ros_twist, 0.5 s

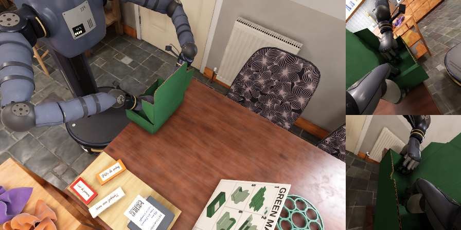R 492 -18 766, 16 14 -98, 48 86 20, 0, tips 13 49 121, 21 44 123, 5 52 125, -12 50 121, -27 53 110. L 495 128 777, 0 -7 -100, -4 100 -7, 11, tips 16 -37 122, 21 -62 124, 4 -63 124, -12 -65 120, -27 -64 109. Base. Camera 864 -444 1612, -28 47 -84, 81 59 6

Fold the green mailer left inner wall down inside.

right_twist: {linear: {x: 0.000, y: 0.000, z: 0.000}, angular: {x: 0.00, y: 0.00, z: 0.00}}
right_gripper: {position: 0.000}
right_thumb: {thumb_x: 0.000, thumb_y: 0.000, thumb_z: 0.000}
right_index: {index_x: 0.000, index_y: 0.000, index_z: 0.000}
right_middle: {middle_x: 0.000, middle_y: 0.000, middle_z: 0.000}
right_ring: {ring_x: 0.000, ring_y: 0.000, ring_z: 0.000}
right_little: {little_x: 0.000, little_y: 0.000, little_z: 0.000}
left_twist: {linear: {x: 0.000, y: 0.000, z: 0.000}, angular: {x: 0.00, y: 0.00, z: 0.00}}
left_gripper: {position: 0.000}
left_thumb: {thumb_x: 0.000, thumb_y: -0.006, thumb_z: -0.001}
left_index: {index_x: -0.001, index_y: 0.007, index_z: 0.000}
left_middle: {middle_x: 0.001, middle_y: 0.005, middle_z: 0.001}
left_ring: {ring_x: 0.000, ring_y: 0.007, ring_z: 0.001}
left_little: {little_x: -0.001, little_y: 0.006, little_z: 0.000}
cmd_vel: {linear: {x: 0.000, y: 0.000}, angular: {z: 0.000}}
